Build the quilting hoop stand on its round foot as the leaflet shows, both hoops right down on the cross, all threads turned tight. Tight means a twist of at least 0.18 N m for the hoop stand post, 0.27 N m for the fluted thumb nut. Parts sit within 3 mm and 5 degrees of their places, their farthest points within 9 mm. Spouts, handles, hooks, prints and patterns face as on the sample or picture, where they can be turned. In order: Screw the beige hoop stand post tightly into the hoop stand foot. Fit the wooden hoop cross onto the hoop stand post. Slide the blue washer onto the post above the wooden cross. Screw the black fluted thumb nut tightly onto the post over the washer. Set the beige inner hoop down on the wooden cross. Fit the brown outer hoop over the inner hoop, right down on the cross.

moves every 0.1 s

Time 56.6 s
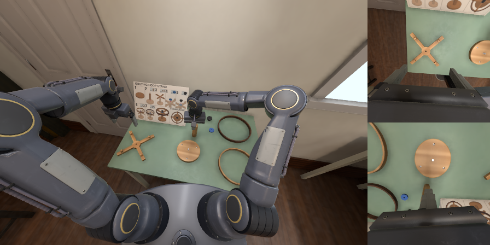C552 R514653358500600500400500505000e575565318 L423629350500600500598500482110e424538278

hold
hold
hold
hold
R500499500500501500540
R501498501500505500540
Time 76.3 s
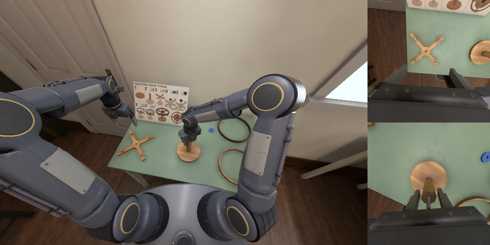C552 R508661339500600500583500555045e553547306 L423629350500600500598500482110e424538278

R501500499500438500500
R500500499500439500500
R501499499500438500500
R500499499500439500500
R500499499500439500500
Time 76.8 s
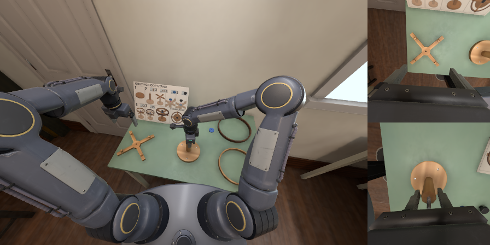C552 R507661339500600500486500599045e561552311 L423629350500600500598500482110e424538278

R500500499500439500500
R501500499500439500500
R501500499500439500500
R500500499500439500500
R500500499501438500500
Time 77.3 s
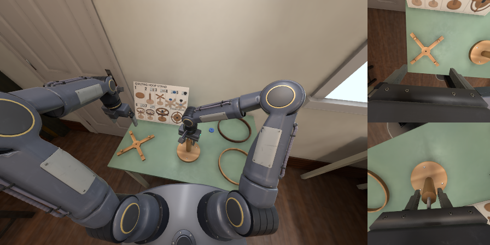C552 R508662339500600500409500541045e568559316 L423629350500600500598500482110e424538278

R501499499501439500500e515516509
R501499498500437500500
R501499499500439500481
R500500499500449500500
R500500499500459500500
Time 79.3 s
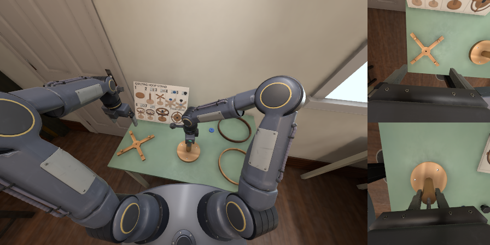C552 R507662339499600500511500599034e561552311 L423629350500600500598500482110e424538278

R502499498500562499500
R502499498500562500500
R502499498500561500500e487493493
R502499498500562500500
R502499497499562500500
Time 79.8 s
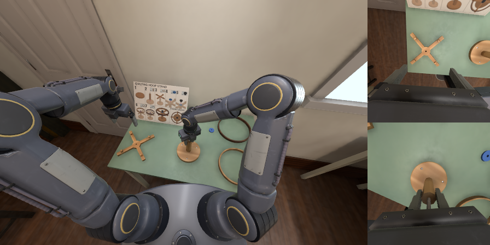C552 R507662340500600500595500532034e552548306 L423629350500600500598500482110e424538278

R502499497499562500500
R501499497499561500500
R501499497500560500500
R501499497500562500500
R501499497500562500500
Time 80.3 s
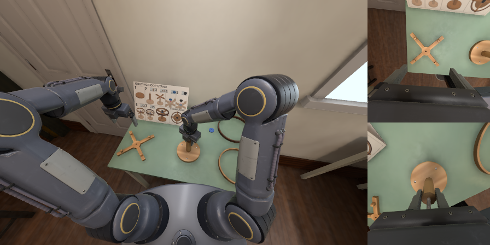C552 R508662339500600500578500438034e542544301 L423629350500600500598500482110e424538278

R500499497500562500500
R500499498500561500500
R500499498500561500500
R500499498500563500500
R500499498500560500511
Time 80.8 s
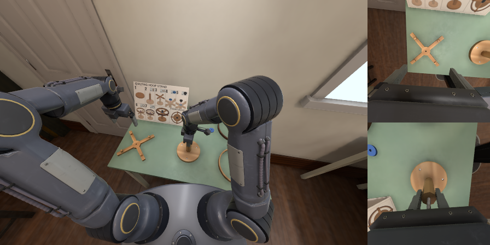C552 R508662339500600500466500406034e531543295 L423629350500600500598500482110e424538278

R500499499500552500500e482501492
R500499499500541500500
R500499499500524500500e487502495
R500499499500509500500
R501500499
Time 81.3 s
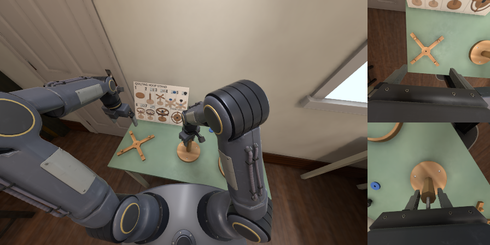C552 R508662339500600500425500434045e523543291 L423629350500600500598500482110e424538278

R502500499500500500500
hold
hold
hold
R501500499500487500500
R501500499500473500500
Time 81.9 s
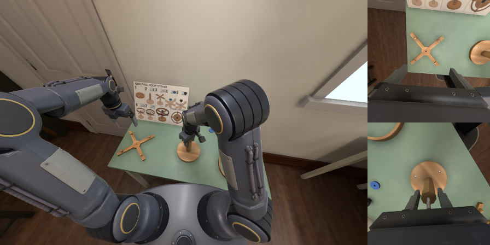C552 R508662339500600500430500429045e524543292 L423629350500600500598500482110e424538278

R501499499500458500500
R500499499500446500500
R500499499500442500500
R501499499500441500500
R501499499500440500500
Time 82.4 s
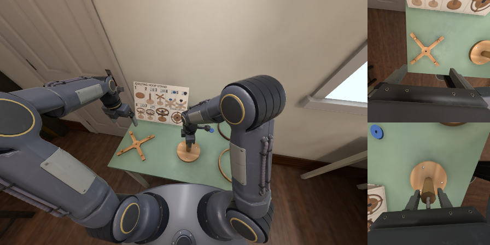C552 R508662339500600500515500401045e534543296 L423629350500600500598500482110e424538278

R501500499500439500500
R500500499500438500500
R500499500500440500500
R501499500500440500500
R501499499500441500500
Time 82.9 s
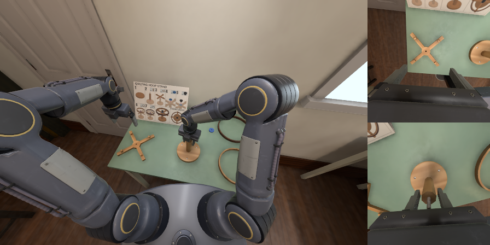C552 R508662339500600500595500470045e544545302 L423629350500600500598500482110e424538278

R501500498500440500500e522508512
R501500499500439500500
R501500499500439500500
R500499499500439500500
R500499499500440500500
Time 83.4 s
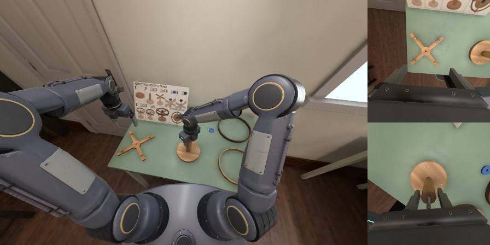C552 R508662339500600500578500563045e554549307 L423629350500600500598500482110e424538278

R500500499500439500500
R501500499500439500500
R501499499500439500500
R501499499500439500500
R500500499500439500500
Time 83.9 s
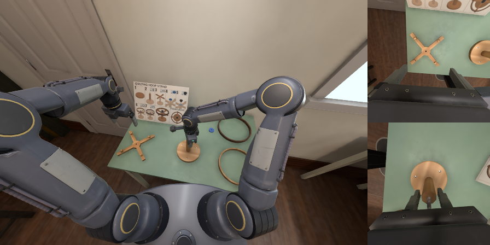C552 R508662339500600500469500595045e562554312 L423629350500600500598500482110e424538278

R500500499500439500500
R500499499500439500500
R500500499500439500500
R501500499501439500500e515516510
R501499499501440500500
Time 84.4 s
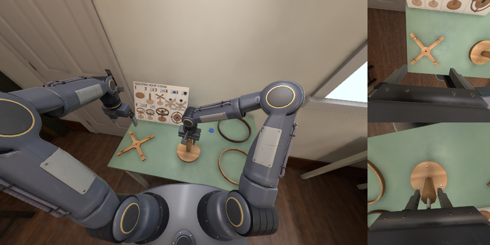C552 R508662339500600500401500515045e569561317 L423629350500600500598500482110e424538278

R501499499500439500500
R500500499500439500500
R500500499500441500481
R500500499500451500500
R500499499500464500500
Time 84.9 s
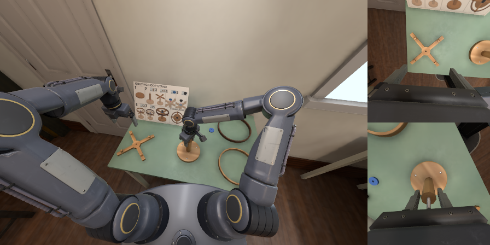C552 R508662339500600500437500422040e575568321 L423629350500600500598500482110e424538278

R500499499500481500500
R500499499500496500500
R500499499500514500500
R500499499500531500500
R500499499500547500500e494491496
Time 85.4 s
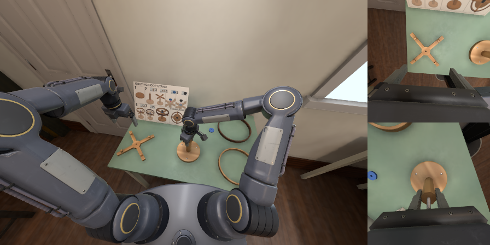C552 R507662339500600500434500425034e574567320 L423629350500600500598500482110e424538278

R500499499500556500500
R501499499500561500500
R501499499500561500500
R501499499500562500500
R501499499500562500500
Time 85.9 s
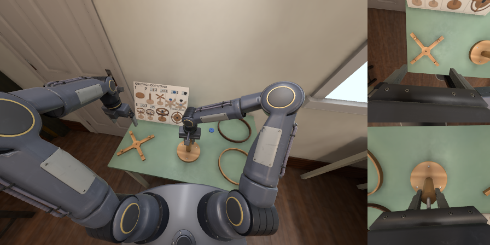C552 R508662339500600500402500521034e569560317 L423629350500600500598500482110e424538278

R501499499500563500500
R501499499500562500500
R501499499500561500500
R501499499500561500500e488491493
R501499499500563500500
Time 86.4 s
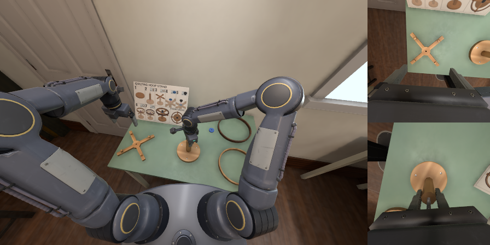C552 R507662339500600500478500598034e562554312 L423629350500600500598500482110e424538278

R501499499500561500500
R502499498500561500500
R502499498500561500500
R501499498500563500500
R501499498500562500500
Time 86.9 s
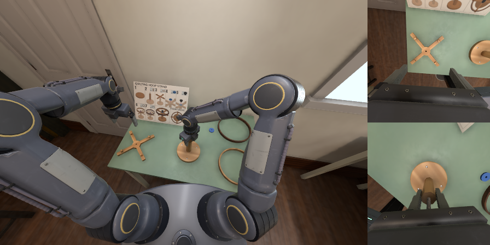C552 R507662339500600500578500563034e553548307 L423629350500600500598500482110e424538278

R501499498499562500500
R501499499500561500500
R501499500500553500500
R501500499500543500500
R501500499500523500500
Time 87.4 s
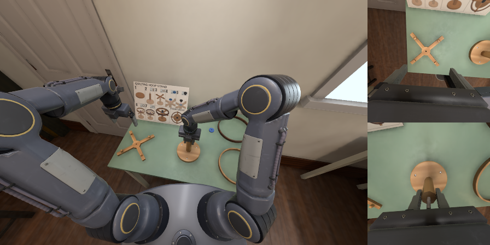C552 R508662339500600500596500471035e545545302 L423629350500600500598500482110e424538278

R501500499500509500500
hold
R501500499500501500500
hold
R501500499500502500500
R501500499500511500500
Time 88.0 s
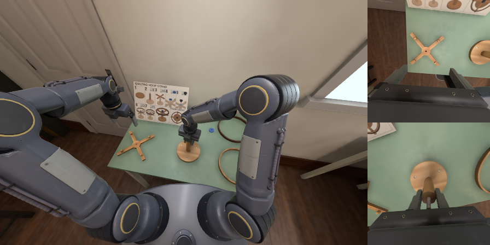C552 R508662339500600500593500463034e544545302 L423629350500600500598500482110e424538278

R501500499500522500500
R501500499500536500500
R501500499500547500500e487498494
R501499499500553500500
R501499499500552500500
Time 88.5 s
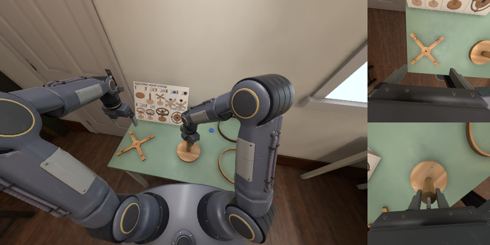C552 R508662339500600500551500414035e538544299 L423629350500600500598500482110e424538278

R501499499500543500500
R501499499500531500500
R501500499500517500500
hold
hold
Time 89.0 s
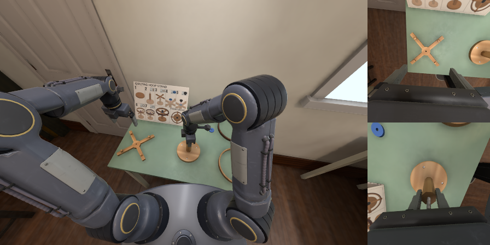C552 R508662339500600500507500400034e534543297 L423629350500600500598500482110e424538278

R501500499500502500517
hold
hold
hold
hold
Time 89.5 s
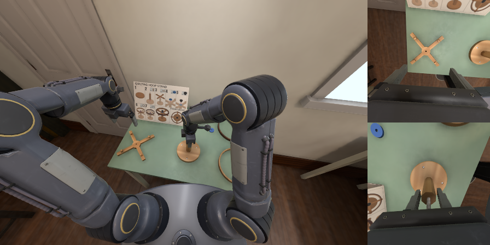C552 R508662339500600500506500400042e533543297 L423629350500600500598500482110e424538278

R500499499
R500498499 L501500499500500500466
R501493499 L500504499
R501487499 L500510499
R500482499 L499520499
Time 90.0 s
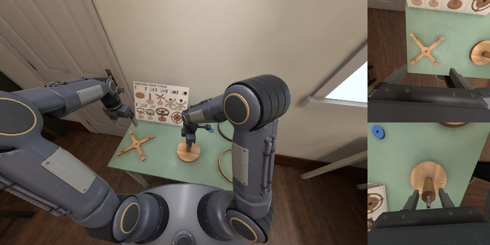C552 R508660339500600500505500400051e534542295 L423631350500600500598500482110e424539279

R502479499500499500500 L498530499
R510484497500496500500 L497540499
R519490495500492500500 L497547500
R533492493500487500500 L496550500
R544489491500483500500 L496551500
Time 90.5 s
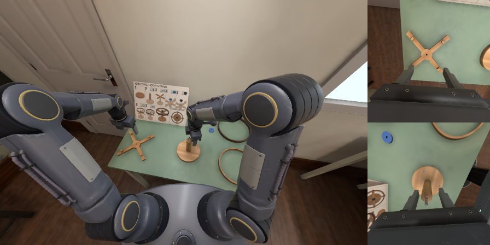C552 R515652338500600500517500401051e543538290 L421653350500600500598500482076e423544290

R550486488500480500500 L497549499501501500500
R554485487500477500500 L497549499
R555484487500476500500 L497543500
R554484486500476499500 L497534500
R555484485500475499500 L498524499
